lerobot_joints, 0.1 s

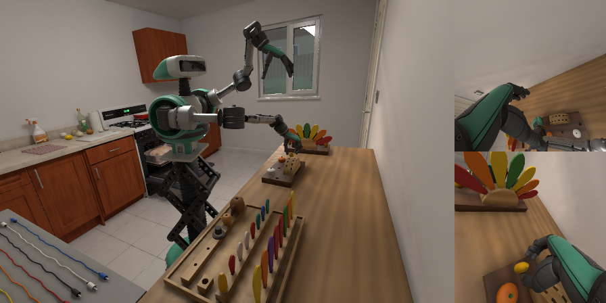R joints 90 0 -104 65 63 -53 57, 572 130 967, 0 -1 -100, 93 36 -1, 36, tips 14 20 125, 24 71 126, 7 71 126, -10 41 59, -22 40 54. L joints 114 3 -57 67 61 -112 54, 491 -40 1393, 0 0 -100, -100 0 0, 96, tips 15 12 123, 21 -106 124, 4 -106 125, -13 -107 122, -28 -104 102. Torso joints 333. Base. Camera 512 -1071 1402, -25 91 -33, 97 23 -8
{"right_j1.pos": 90.5, "right_j2.pos": 0.4, "right_j3.pos": -103.9, "right_j4.pos": 64.7, "right_j5.pos": 63.0, "right_j6.pos": -52.5, "right_j7.pos": 56.7, "right_grip.pos": 38, "right_thumb_x.pos": 14.3, "right_thumb_y.pos": 19.8, "right_thumb_z.pos": 124.7, "right_index_x.pos": 24.4, "right_index_y.pos": 71.2, "right_index_z.pos": 125.6, "right_middle_x.pos": 6.6, "right_middle_y.pos": 71.4, "right_middle_z.pos": 125.7, "right_ring_x.pos": -9.8, "right_ring_y.pos": 41.3, "right_ring_z.pos": 58.9, "right_little_x.pos": -21.7, "right_little_y.pos": 39.9, "right_little_z.pos": 53.6, "left_j1.pos": 114.2, "left_j2.pos": 2.7, "left_j3.pos": -56.6, "left_j4.pos": 66.8, "left_j5.pos": 61.2, "left_j6.pos": -111.9, "left_j7.pos": 53.9, "left_grip.pos": 100, "left_thumb_x.pos": 15.1, "left_thumb_y.pos": 12.0, "left_thumb_z.pos": 123.1, "left_index_x.pos": 21.1, "left_index_y.pos": -105.7, "left_index_z.pos": 124.2, "left_middle_x.pos": 4.0, "left_middle_y.pos": -106.2, "left_middle_z.pos": 125.3, "left_ring_x.pos": -12.5, "left_ring_y.pos": -106.9, "left_ring_z.pos": 121.6, "left_little_x.pos": -28.1, "left_little_y.pos": -104.4, "left_little_z.pos": 102.2, "t1.pos": 332.7, "forward.pos": 0.0, "left.pos": 0.0, "turn_left.pos": 0.0}

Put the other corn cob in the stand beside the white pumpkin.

{"right_j1.pos": 93.7, "right_j2.pos": 2.3, "right_j3.pos": -103.5, "right_j4.pos": 67.7, "right_j5.pos": 66.0, "right_j6.pos": -54.3, "right_j7.pos": 56.3, "right_grip.pos": 51, "right_thumb_x.pos": 14.8, "right_thumb_y.pos": 14.8, "right_thumb_z.pos": 124.7, "right_index_x.pos": 23.9, "right_index_y.pos": 77.7, "right_index_z.pos": 125.5, "right_middle_x.pos": 6.5, "right_middle_y.pos": 78.0, "right_middle_z.pos": 125.6, "right_ring_x.pos": -9.8, "right_ring_y.pos": 40.7, "right_ring_z.pos": 64.0, "right_little_x.pos": -20.8, "right_little_y.pos": 38.6, "right_little_z.pos": 57.3, "left_j1.pos": 114.3, "left_j2.pos": 2.6, "left_j3.pos": -56.6, "left_j4.pos": 66.7, "left_j5.pos": 61.2, "left_j6.pos": -112.0, "left_j7.pos": 53.9, "left_grip.pos": 100, "left_thumb_x.pos": 15.1, "left_thumb_y.pos": 12.0, "left_thumb_z.pos": 123.1, "left_index_x.pos": 21.1, "left_index_y.pos": -105.7, "left_index_z.pos": 124.2, "left_middle_x.pos": 4.0, "left_middle_y.pos": -106.2, "left_middle_z.pos": 125.3, "left_ring_x.pos": -12.5, "left_ring_y.pos": -106.9, "left_ring_z.pos": 121.6, "left_little_x.pos": -28.1, "left_little_y.pos": -104.4, "left_little_z.pos": 102.2, "t1.pos": 332.3, "forward.pos": 0.0, "left.pos": 0.1, "turn_left.pos": 0.0}
